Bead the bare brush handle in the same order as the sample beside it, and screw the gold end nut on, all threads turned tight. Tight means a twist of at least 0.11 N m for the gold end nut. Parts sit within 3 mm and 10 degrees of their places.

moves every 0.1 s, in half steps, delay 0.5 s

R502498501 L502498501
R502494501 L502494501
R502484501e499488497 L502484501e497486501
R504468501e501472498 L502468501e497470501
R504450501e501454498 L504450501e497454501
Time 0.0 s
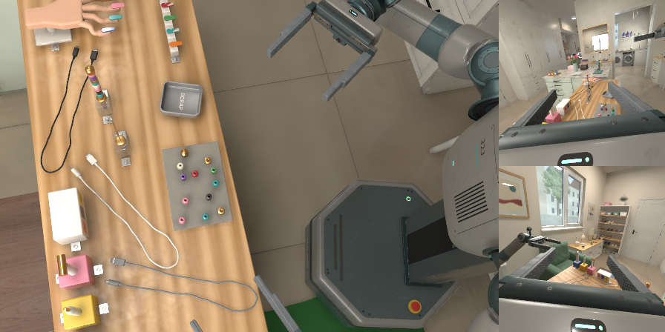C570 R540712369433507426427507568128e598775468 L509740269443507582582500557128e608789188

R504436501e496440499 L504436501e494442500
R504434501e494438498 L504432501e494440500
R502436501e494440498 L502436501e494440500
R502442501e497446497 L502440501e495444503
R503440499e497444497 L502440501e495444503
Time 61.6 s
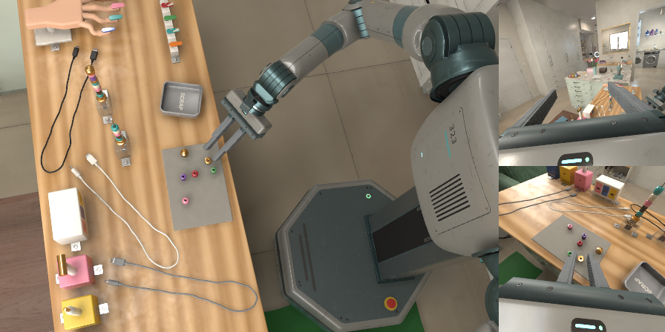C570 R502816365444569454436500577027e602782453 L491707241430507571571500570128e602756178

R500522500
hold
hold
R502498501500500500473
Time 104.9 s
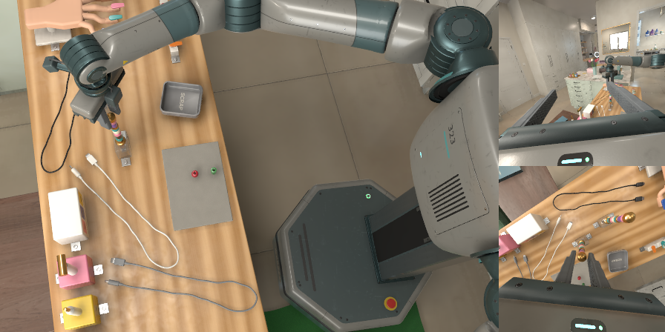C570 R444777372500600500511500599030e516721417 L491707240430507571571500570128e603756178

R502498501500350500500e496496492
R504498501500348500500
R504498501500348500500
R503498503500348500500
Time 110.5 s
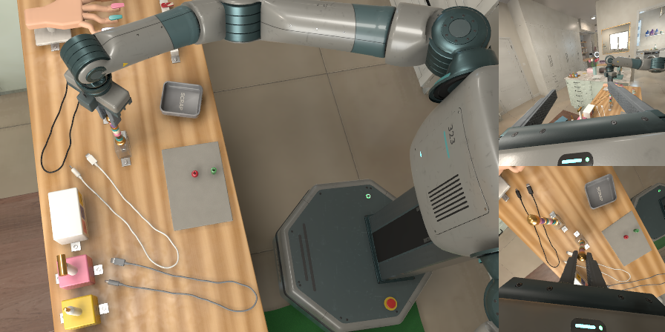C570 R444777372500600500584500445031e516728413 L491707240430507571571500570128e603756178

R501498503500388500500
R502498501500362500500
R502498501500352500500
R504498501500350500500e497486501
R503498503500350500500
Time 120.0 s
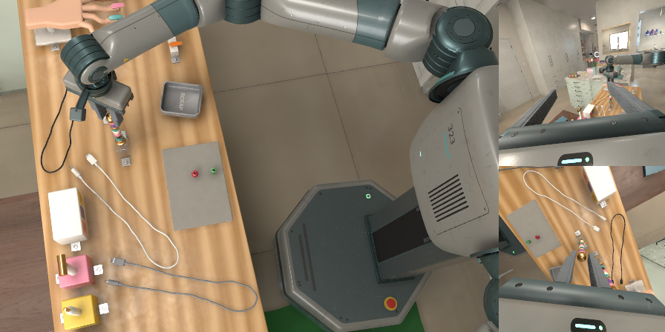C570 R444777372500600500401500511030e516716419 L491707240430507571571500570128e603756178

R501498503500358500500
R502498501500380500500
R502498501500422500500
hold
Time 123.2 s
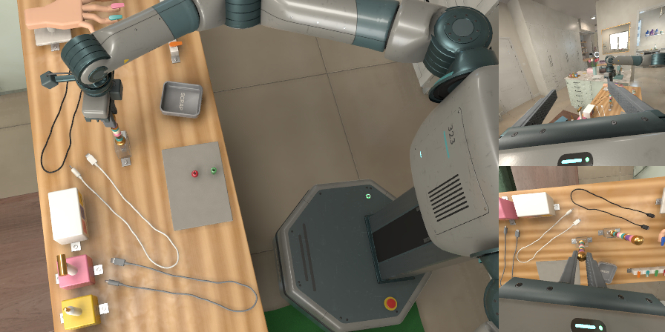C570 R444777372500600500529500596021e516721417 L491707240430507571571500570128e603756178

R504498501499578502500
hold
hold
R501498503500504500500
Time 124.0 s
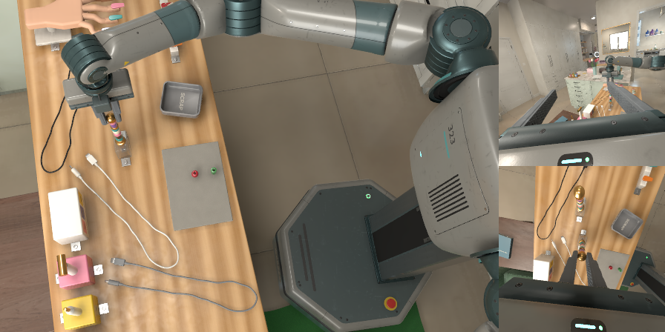C570 R444777372500600500597500525021e516725416 L491707240430507571571500570128e603756178

R503498503500586500500
R504498501500556500500
hold
hold
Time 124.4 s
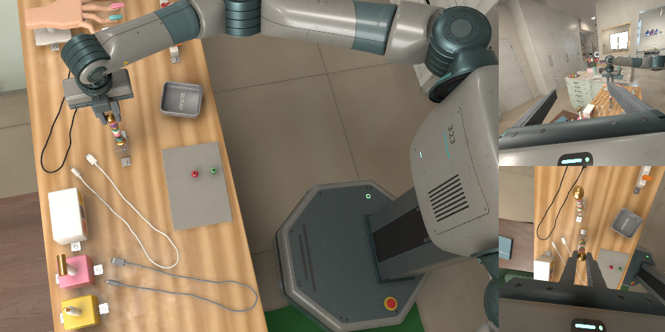C570 R444777372500600500598500522021e516725415 L491707240430507571571500570128e603756178

hold
hold
R502498501500500500515
hold
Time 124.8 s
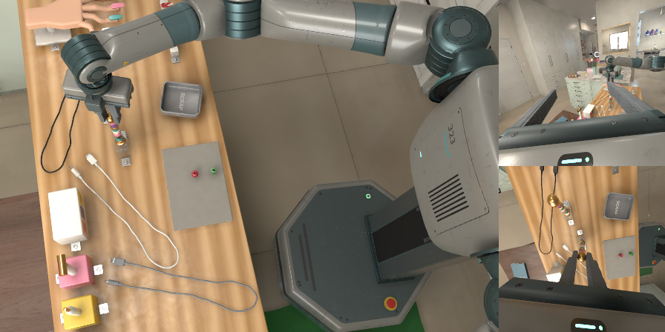C570 R444777372500600500599500484021e516726415 L491707240430507571571500570128e603756178

hold
hold
R503492503
R503480503
R503458503
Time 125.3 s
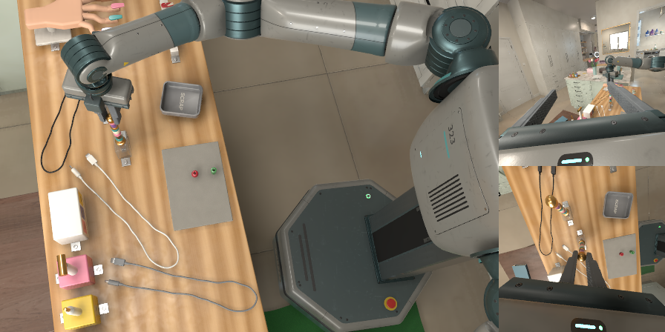C570 R444777372500600500599500483036e516726414 L491707240430507571571500570128e603756178

R504430501e490448503
R512408502e492422518
R528396503e495412532
R552404507e507418553
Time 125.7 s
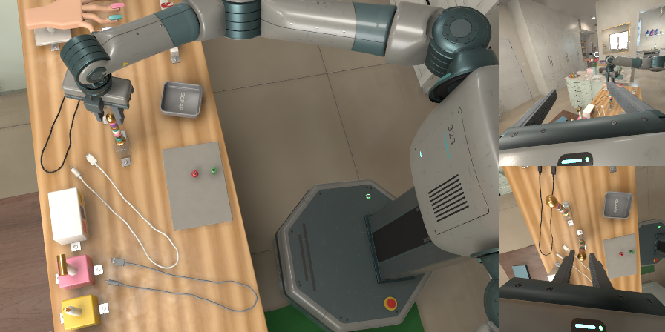C570 R444776372500600500599500483036e516726414 L491707240430507571571500570128e603756178

R573420508e516430565
R579442510e522446567
R569462509e520460553
R547478505e511474529
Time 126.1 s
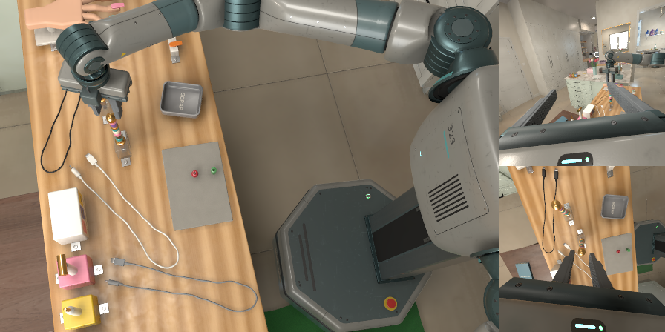C570 R445764372500600500599501483036e515716417 L491707240430507571571500570128e603756178

Re506486513
hold
R506498502
hold
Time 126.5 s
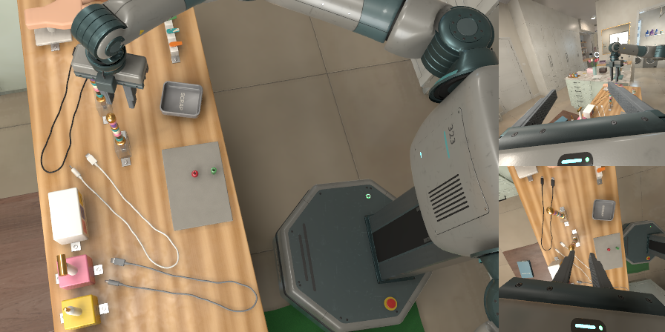C570 R456753373499600501599501483036e518706428 L491707241430507571572500570128e603756178

hold
hold
hold
hold
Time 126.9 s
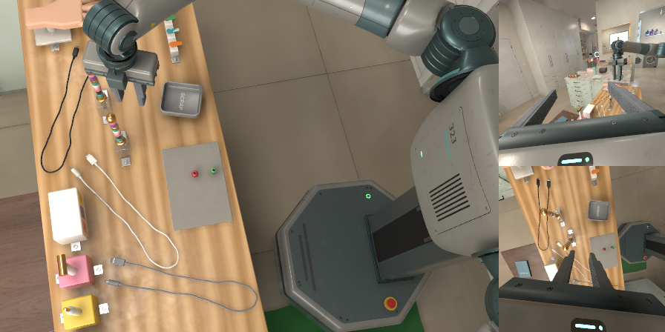C570 R459752373500600500599500483036e519704430 L491708240430507571571500570128e603756178

hold
hold
hold
hold
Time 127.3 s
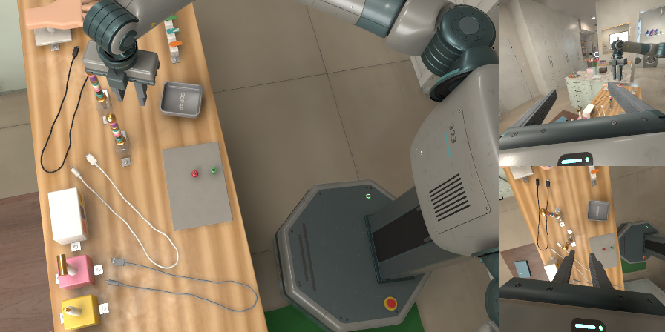C570 R459752373500600500599500483036e519704430 L491707240430507571571500570128e603756178

hold
hold
hold
hold
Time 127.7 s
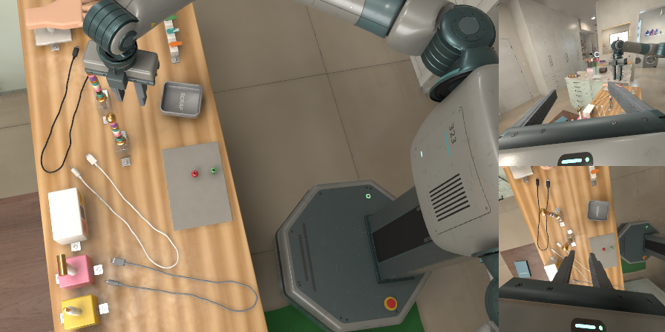C570 R459752373500600500599500483036e519704430 L491707240430507571571500570128e603756178

done
